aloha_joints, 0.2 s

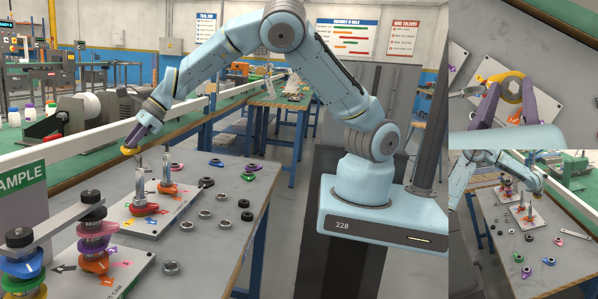R joints 48 46 -45 95 75 54 72, 269 -618 168, 44 -47 -77, -73 -68 0, 35. Torso joints 496. Camera 1038 -144 404, -93 -26 -27, -28 96 6
[0.840, 0.797, -0.794, 1.658, 1.302, 0.939, 1.262, 0.48, 0.496]

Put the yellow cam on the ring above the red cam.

[0.620, 0.733, -0.904, 1.764, 1.349, 0.760, 1.528, 0.34, 0.496]
